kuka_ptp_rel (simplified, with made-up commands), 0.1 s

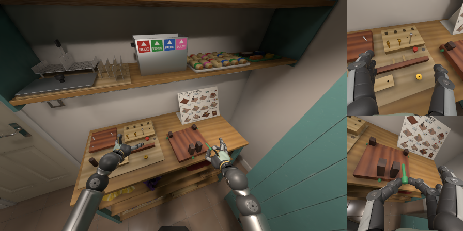R joints -24 7 0 131 -8 -45 69, 505 -224 207, 87 9 -49, 33 -83 45, 8, tips 0 -14 144, 23 78 145, 0 12 146, -23 79 145. L joints -12 17 -2 123 -8 -56 112, 555 271 190, 80 2 -60, 1 -100 -2, 126, tips 0 75 145, 23 -74 146, 0 -74 147, -23 -74 146. Torso joints 922. Base. Head 0 41. Camera 128 -6 797, 76 0 -65, 0 -100 0

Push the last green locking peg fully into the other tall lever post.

R: PTP_REL {A1 -0.43, A2 0.28, A3 0.40, A4 0.30, A5 -0.52, A6 0.33, A7 0.70}
R: GRIP(0.0)
L: PTP_REL {A1 -0.29, A2 0.09, A3 -0.45, A4 0.55, A5 0.92, A6 -0.21, A7 -0.54}
L: GRIP(125.7)
SET_base({forward 0.9, left 0.6, turn_left 0.05})
